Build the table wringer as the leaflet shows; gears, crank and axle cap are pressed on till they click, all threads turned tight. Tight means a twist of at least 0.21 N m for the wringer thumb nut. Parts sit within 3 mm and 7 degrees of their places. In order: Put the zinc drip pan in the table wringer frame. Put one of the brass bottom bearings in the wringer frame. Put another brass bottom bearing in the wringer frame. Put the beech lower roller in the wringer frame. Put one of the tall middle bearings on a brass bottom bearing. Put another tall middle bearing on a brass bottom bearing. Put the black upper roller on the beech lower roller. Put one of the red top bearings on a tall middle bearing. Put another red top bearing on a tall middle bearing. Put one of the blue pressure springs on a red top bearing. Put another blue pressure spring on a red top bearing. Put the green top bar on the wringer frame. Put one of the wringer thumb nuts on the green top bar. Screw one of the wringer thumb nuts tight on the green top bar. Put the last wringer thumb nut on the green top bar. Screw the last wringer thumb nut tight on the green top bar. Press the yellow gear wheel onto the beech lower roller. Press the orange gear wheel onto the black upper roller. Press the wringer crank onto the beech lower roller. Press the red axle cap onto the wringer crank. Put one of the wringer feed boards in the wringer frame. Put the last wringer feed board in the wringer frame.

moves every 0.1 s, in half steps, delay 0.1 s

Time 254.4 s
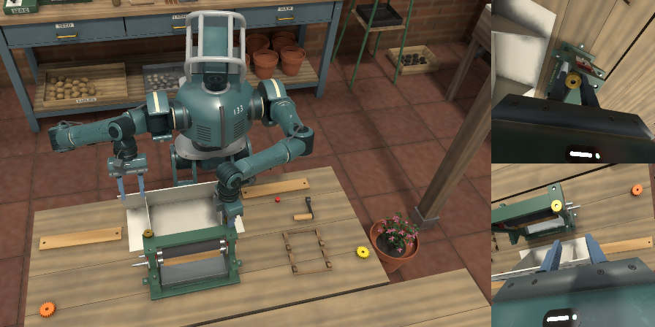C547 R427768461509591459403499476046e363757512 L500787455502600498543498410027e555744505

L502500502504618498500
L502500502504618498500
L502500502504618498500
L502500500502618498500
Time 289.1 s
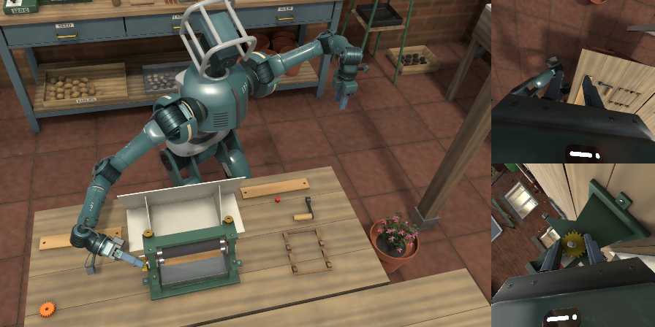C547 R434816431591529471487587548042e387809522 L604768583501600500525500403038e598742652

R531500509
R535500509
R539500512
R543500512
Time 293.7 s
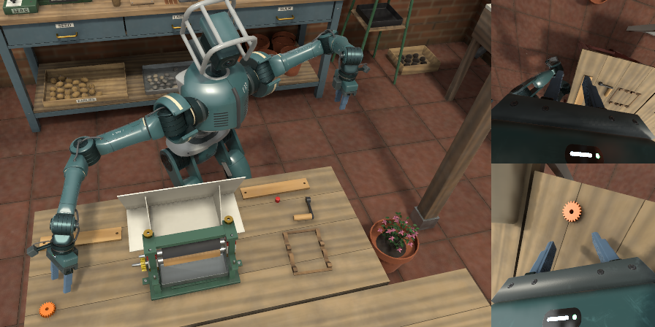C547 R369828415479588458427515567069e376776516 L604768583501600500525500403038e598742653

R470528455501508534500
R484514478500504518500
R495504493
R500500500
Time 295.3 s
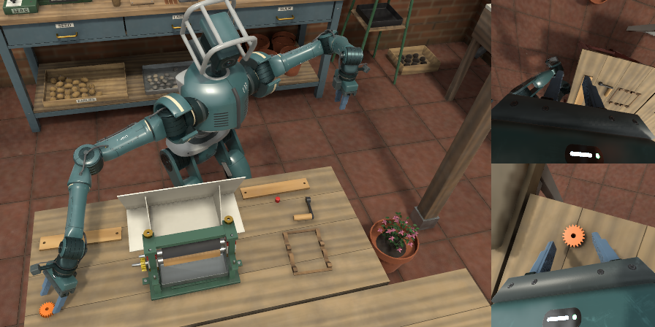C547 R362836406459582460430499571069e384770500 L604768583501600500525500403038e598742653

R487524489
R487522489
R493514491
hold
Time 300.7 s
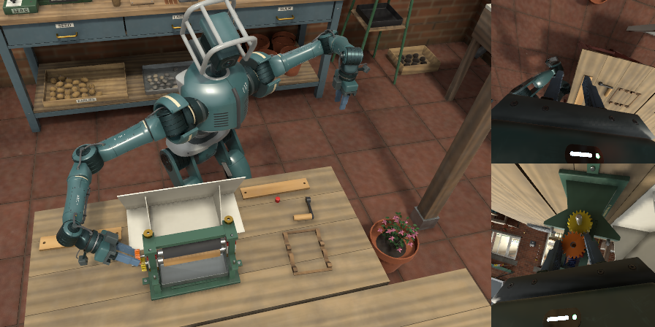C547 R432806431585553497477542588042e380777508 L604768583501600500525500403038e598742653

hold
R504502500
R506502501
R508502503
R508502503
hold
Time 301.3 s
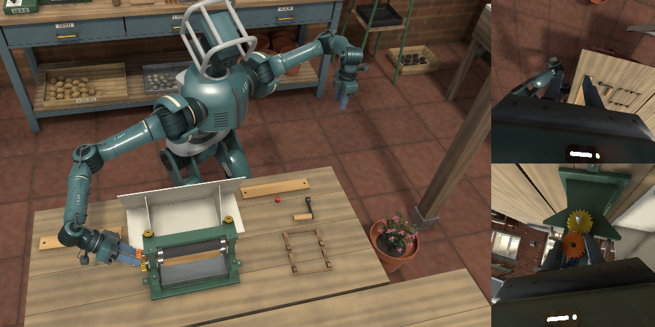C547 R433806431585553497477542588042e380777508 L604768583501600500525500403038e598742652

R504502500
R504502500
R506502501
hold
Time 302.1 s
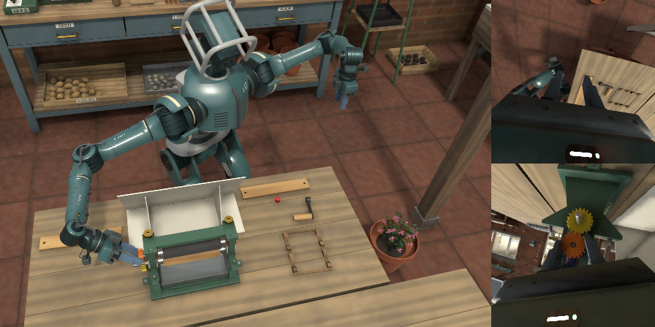C547 R434806431585553497477542588042e380777508 L604768583501600500525500403038e598742653

R504502500
hold
R504502500
R504502500
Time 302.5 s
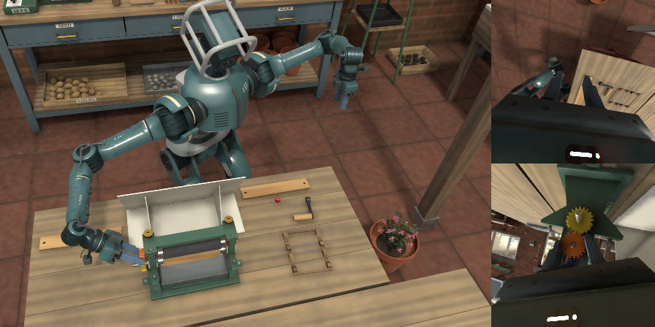C547 R435806431585553497477542588042e380777508 L604768584501600500525500403038e598742653

R506502503
hold
R508502503
hold
R508500503
hold
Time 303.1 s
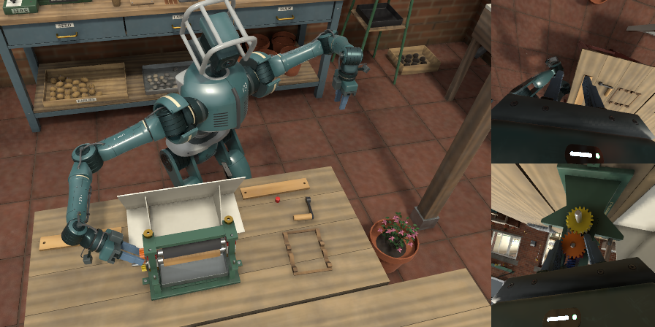C547 R435806431585553496477542588042e379777509 L604768583501600500525500403038e598742652

R508500501500498500500
R508498501
hold
R508500501
R508500503
hold
R508498503
hold
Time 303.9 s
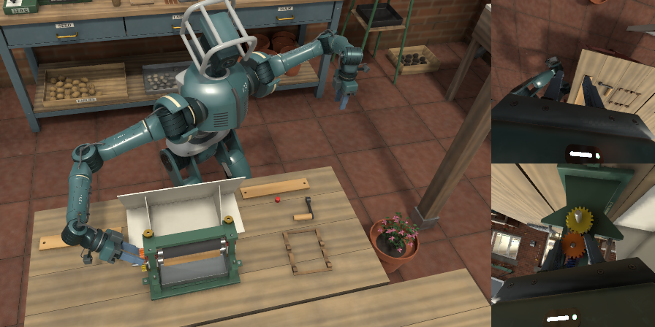C547 R435806431585553496477542588042e379777509 L604768583501600500525500403038e598742652

R510498501
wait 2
R508498499
R508500499
R510502499
R508502501
R508502503
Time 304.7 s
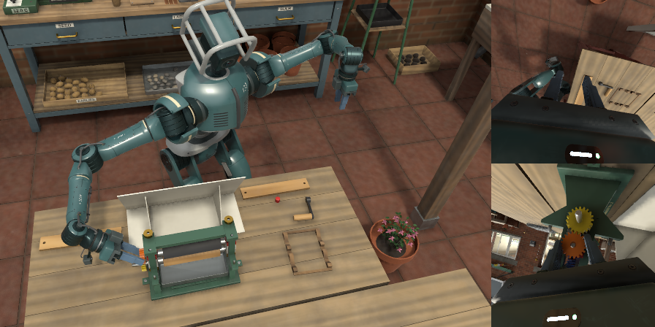C547 R435806431585553497477542588042e380777508 L604768584501600500525500403038e598742652

R508504503
R508504505
hold
R505504507
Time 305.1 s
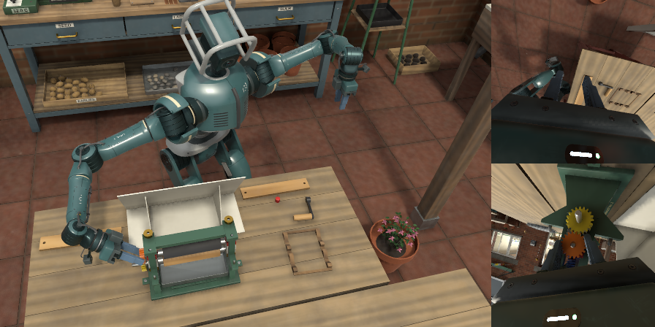C547 R435806431585553496478543588042e379777509 L604768583501600500525500403038e598742652

R505502507
hold
R508500505
R508498505
R508498503
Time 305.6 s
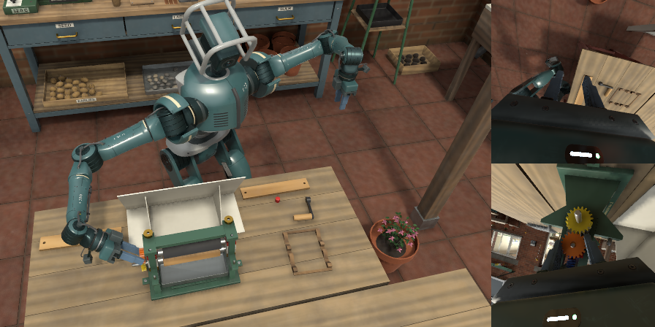C547 R435806432585553496478543588042e379777509 L604768583501600500525500403038e598742653

R508496501
R508496499
R510494497
R510494497
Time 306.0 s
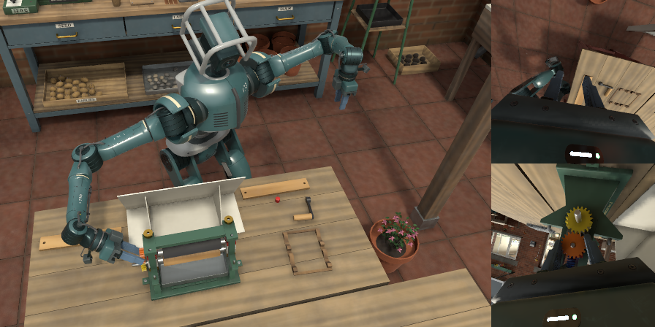C547 R435806432584554497477542588042e379777509 L604768583501600500525500403038e598742653

R510494497
R510496497
hold
R508498499
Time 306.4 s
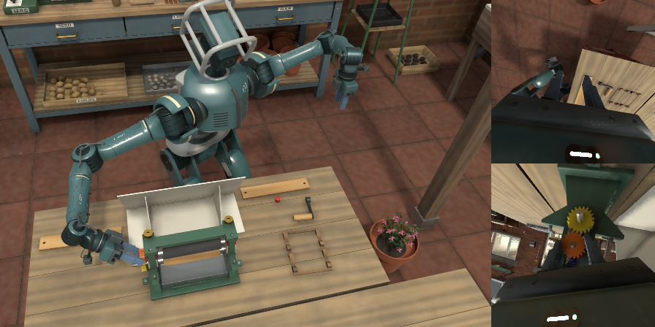C547 R435806431584554497477542588042e380776508 L604768583501600500525500403038e598742652

R508500499
R508502499
R508504499
hold
R508506501
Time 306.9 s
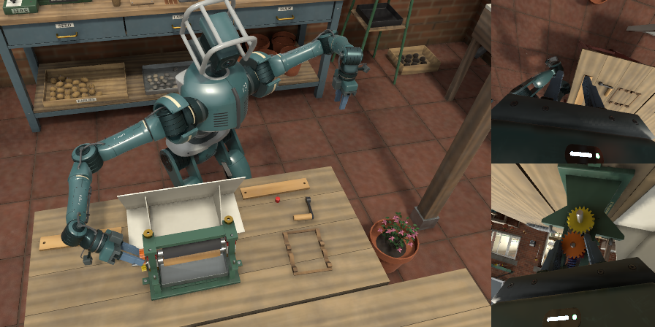C547 R435806431585553497477542588042e380776508 L604768584501600500525500403038e598742652

R508508503
R508510503
R506510505
R506512505
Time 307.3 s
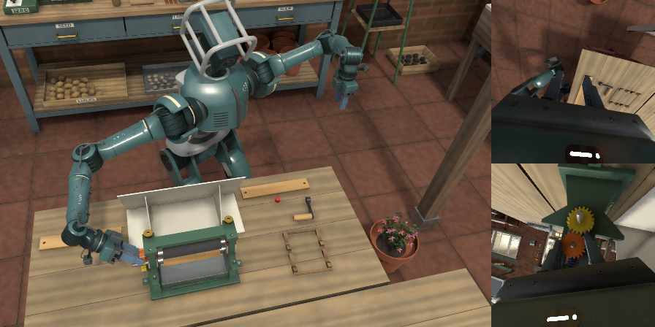C547 R435806431585553496477543587042e380777508 L604768584501600500525500403038e598742652

R505510507
R506508505500498502500
R506504503
R506500503500498500500
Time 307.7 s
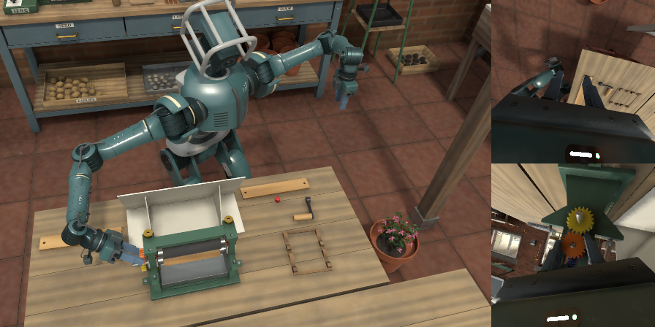C547 R435806431585553496477544587042e379777509 L604768584501600500525500403038e598742653

R508498503498498500500
R508494501
hold
hold
R508494501
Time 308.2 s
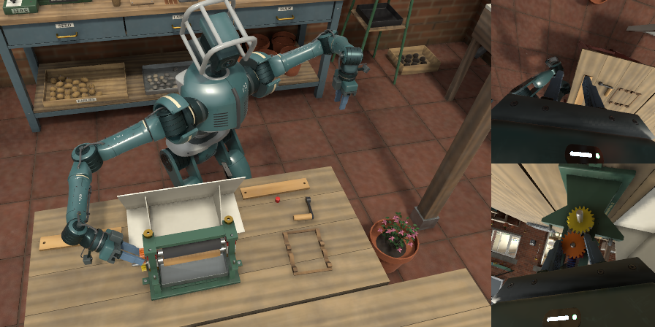C547 R435806431585553496477544587042e379777509 L604768583501600500525500403038e598742652

hold
R508496503
hold
R508492505
hold
R508492505
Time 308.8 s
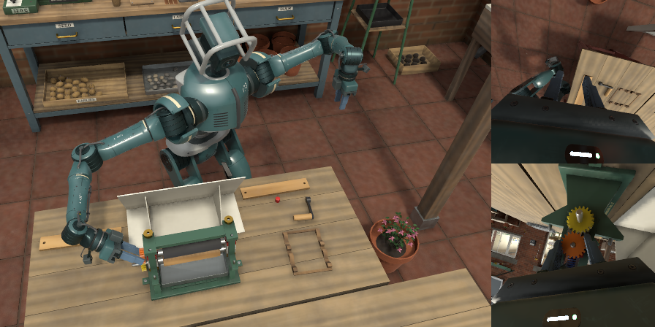C547 R435806432585553496477544587042e379777509 L604768583501600500525500403038e598742652

R510492503
R510490501498498498500
R508488501
R510488501
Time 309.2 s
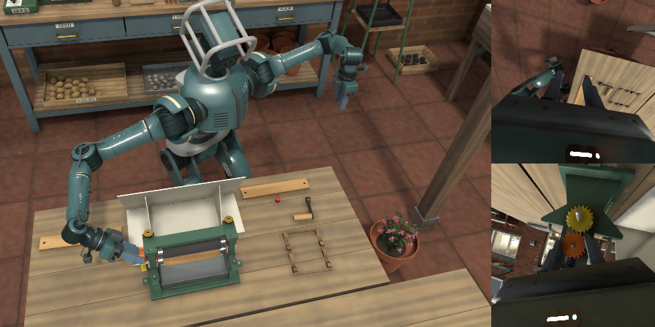C547 R435805432585553495477544587042e379777509 L604768583501600500525500403038e598742652

R510488499
R510486499
R510484499
R510482497
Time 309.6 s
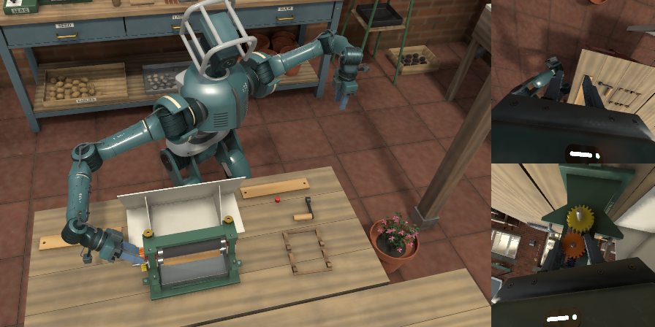C547 R435805432584554496477544587042e379776509 L604768583501600500525500403038e598742652

hold
R502498502500500500500
hold
hold
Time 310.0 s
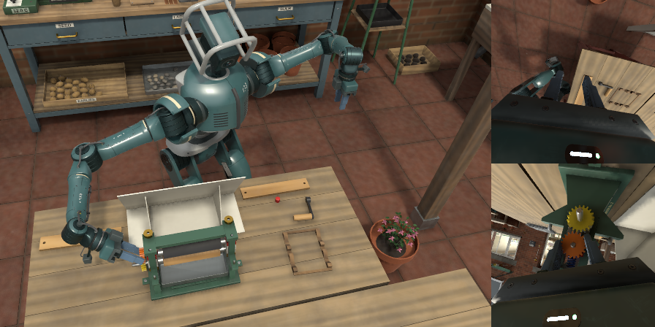C547 R435806432584554496476543587042e379776509 L604768583501600500525500403038e598742652

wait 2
R506494501
R510494503
R514496503
R518494504
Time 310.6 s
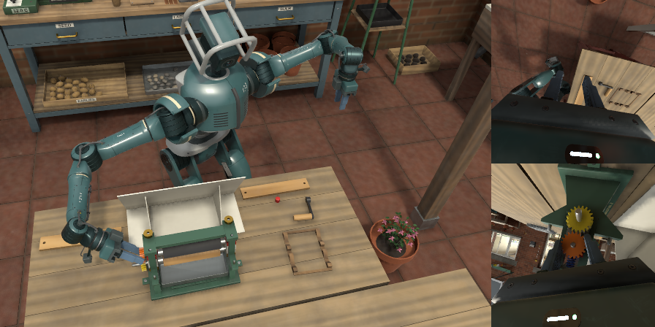C547 R435806432584554496477543587042e379776509 L604768583501600500525500403038e598742652

R524494506
R527494507
R531494507
R533494509
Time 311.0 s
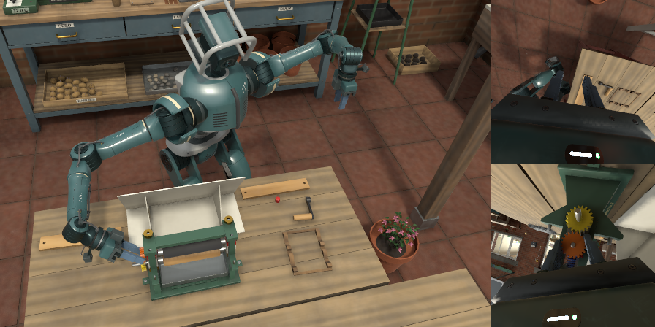C547 R435806432584555494478543587042e378776510 L603768583501600500525500403038e598742652

R539494510
R543494510
R504496500500498500500
R504494500498496498500
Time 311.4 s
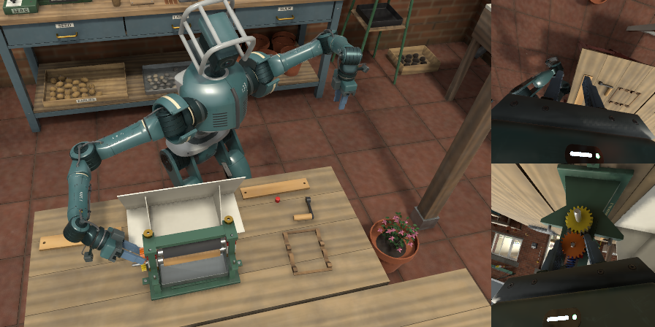C547 R435806432583555494478543588041e378776510 L603767583501600500525500403038e598742652

hold
hold
R508494503500498498500
R508494503
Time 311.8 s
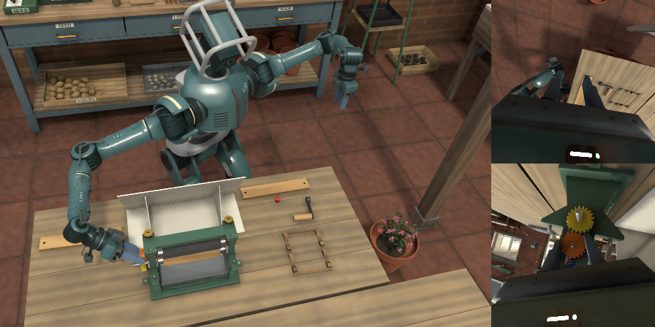C547 R436806432583555494477543587041e379776510 L604768583501600500525500403038e598742653

R506494503500496496500
R502494500
R498494500
R492494499
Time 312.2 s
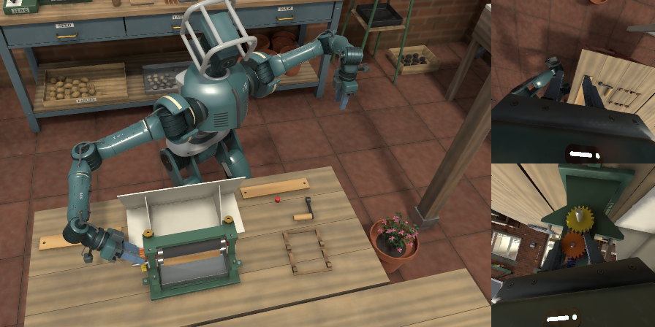C547 R436806432584555495477543587041e379775509 L604768583501600500525500403038e598742653

R500498500500500500500
R504496502
hold
hold
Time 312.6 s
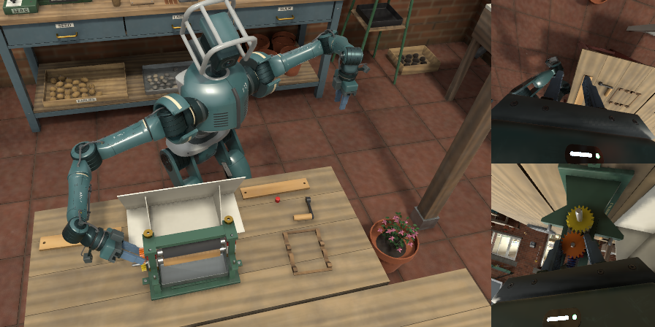C547 R435806432583555495477543587041e379775509 L604768583501600500525500403038e598742653

hold
hold
R500500500
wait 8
R500500500500500500514
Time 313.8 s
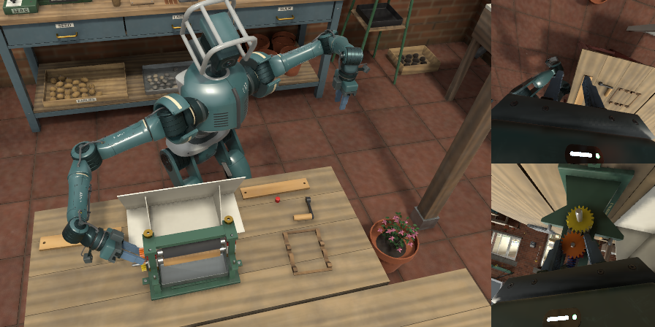C547 R435806432584555495477543587041e379775509 L604768583501600500525500403038e598742653

hold
hold
hold
R492494501
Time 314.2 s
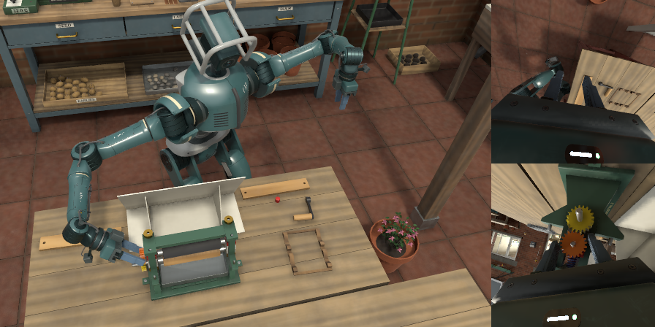C547 R435806432584555495477543587055e379775509 L604768583501600500525500403038e598742653

R474480504500498498500
R461460504
R460438502
R470416501500500500477
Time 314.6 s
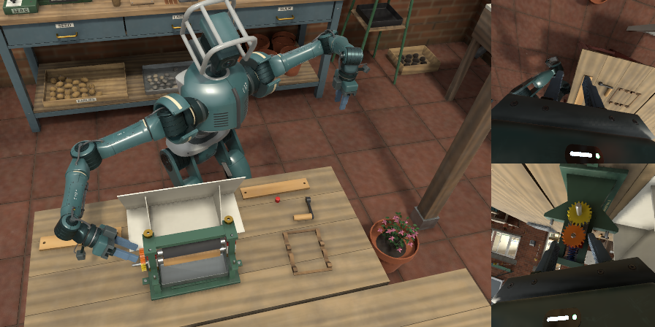C547 R430800432584554496476543587055e378775510 L604768583501600500525500403038e598742653

R486392501e507492487
R502378504496498502500
R515372509490492503500
R534390519479482506500
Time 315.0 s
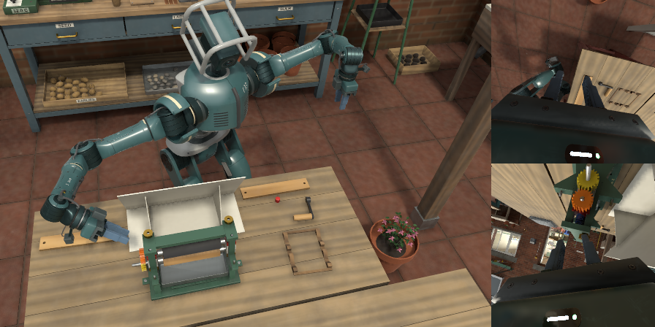C547 R427777433584554495475545586032e379772507 L604768583501600500525500403038e598742653

R559418532465468511500
R578452544452458516500e512500483
R586482548446456517500
R586500548446454515500
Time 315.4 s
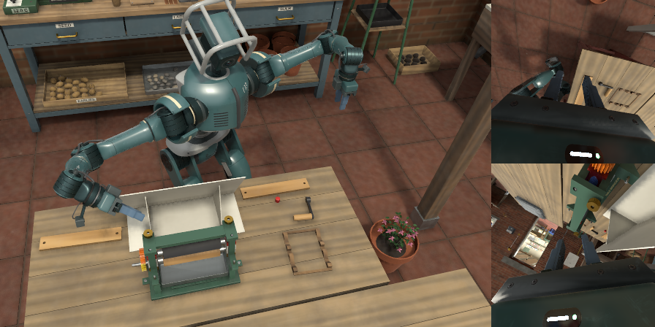C547 R440762440579561499452562562032e382769502 L604768583501600500525500403038e598742653

R586506546448454515500
R586506544448454517500
R586506546446454517500
R586506546448452515500
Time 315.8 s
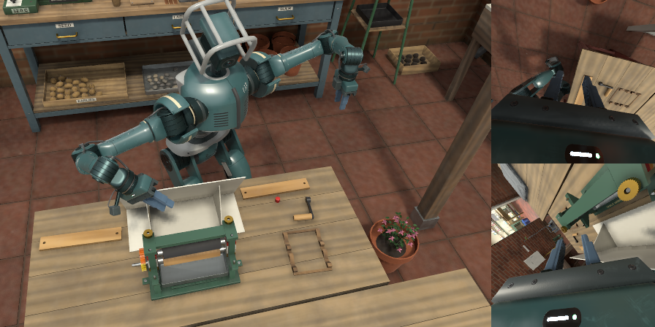C547 R458763450571570499431570515032e383769501 L604768583501600500525500403038e598742653

R586506546452448516500
R586506546456446516500
R586506546458444516500
R586504548460442514500
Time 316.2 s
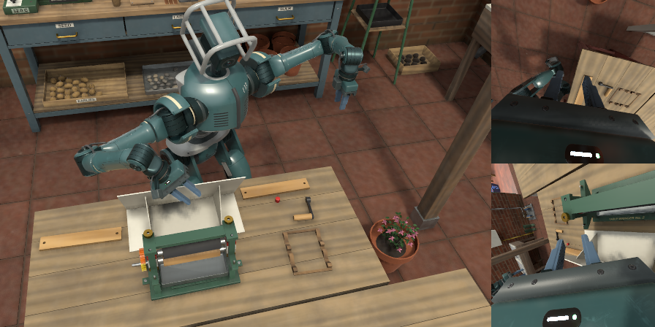C547 R477764460563578499427558464032e388765495 L604768583501600500525500403038e598742653

R584504548462442515500
R584504546462442516500
R584504544460442516500e571456453
R586504544460442514500
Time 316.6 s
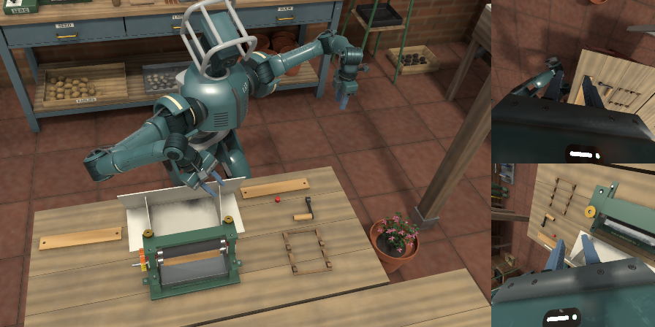C547 R495765470553585501446534423032e400758484 L604768583501600500525500403038e598742653

R584504546462442515500
R584506546466440515500
R586504546472436515500
R586504546477434514500
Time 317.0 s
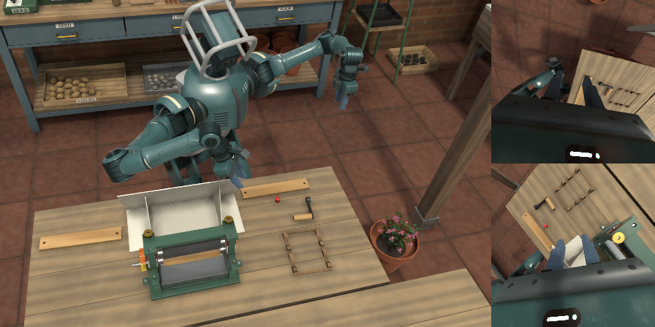C547 R513766479543590499484506402032e417748475 L604768583501600500525500403038e598742652

R584504546477434514500e608462486
R584504546477434514500
R584502546477434514500
R584504544477434514500
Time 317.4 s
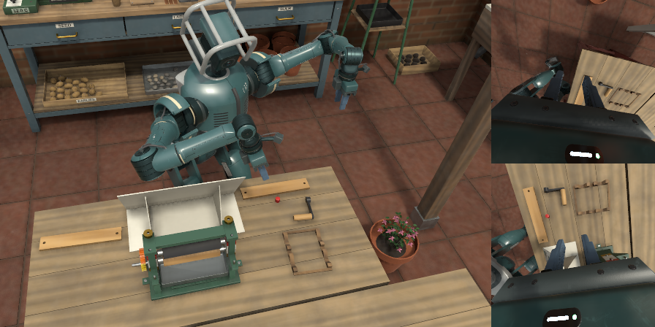C547 R531767489532595502532491406032e440741472 L604768583501600500525500403038e598742652

R580502542479438514500
R569502537481446512500
R552502527485460509500
R531502515491474505500
